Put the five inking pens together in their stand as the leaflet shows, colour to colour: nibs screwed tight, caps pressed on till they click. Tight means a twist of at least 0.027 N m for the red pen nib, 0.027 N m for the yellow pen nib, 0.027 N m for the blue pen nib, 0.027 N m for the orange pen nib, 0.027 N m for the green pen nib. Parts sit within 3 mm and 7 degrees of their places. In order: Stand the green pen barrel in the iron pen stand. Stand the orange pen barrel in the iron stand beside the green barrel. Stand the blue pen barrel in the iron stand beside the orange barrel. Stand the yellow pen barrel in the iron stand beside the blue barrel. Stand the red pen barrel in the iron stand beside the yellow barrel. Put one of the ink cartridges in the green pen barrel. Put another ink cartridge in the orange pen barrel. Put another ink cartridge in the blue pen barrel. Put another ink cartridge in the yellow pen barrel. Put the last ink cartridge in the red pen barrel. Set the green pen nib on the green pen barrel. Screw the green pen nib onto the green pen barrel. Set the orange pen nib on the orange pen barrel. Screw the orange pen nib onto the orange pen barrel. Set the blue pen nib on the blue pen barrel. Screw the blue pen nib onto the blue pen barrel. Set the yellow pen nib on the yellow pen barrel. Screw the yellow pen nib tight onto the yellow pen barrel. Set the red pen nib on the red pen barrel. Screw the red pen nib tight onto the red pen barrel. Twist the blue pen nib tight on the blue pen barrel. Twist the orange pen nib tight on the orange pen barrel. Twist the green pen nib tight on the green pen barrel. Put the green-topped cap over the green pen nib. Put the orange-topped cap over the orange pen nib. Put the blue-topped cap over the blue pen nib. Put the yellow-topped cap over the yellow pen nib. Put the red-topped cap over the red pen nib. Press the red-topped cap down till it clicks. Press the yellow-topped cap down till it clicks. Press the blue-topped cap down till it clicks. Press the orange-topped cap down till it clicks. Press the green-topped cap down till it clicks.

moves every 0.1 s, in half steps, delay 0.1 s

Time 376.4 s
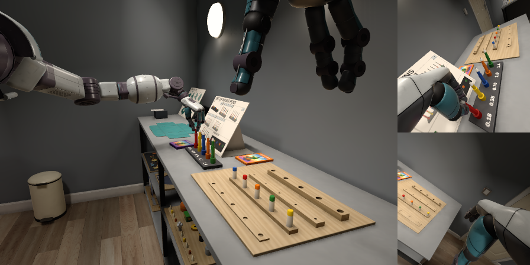C514 R529503326500600500593500537119t521486652i530630654m506630655e439451221 L495574573507600498411508545000t518456653i526431656m509444586e370522541

Lt500486498i503512497
Lt502487498i502512497
Lt503488498i500512497
Lt497499500i502501500
Lt495501500i504499500
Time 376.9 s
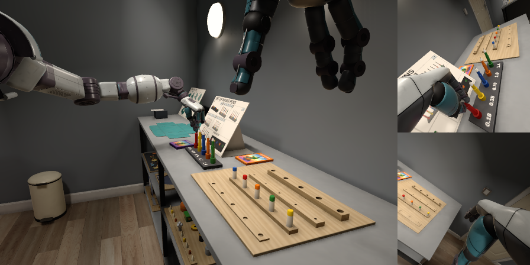C514 R528503326500600500593500537119t521486652i530630654m506630655e439451221 L495574573507600498411508545000t512451653i532435656m509444587e369522541

Lt496502500i505497500
Lt500504500i501493500
Lt506507500i496489501
Lt511508500i490490500
Lt512506500i490493500
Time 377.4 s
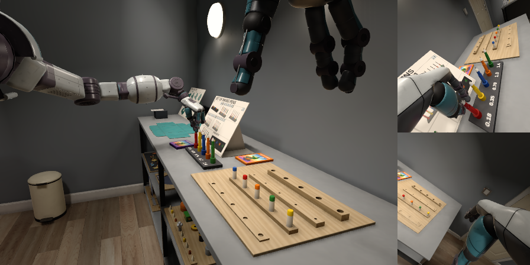C514 R529503327500600500593500537119t521486652i530630654m506630655e439451221 L495574573507600498411508545000t512457653i532430656m509444587e370522541

Lt508500499i494500499
Lt504493498i499508498
Lt502488498i501513498
Lt499488498i502513498
Li502511497
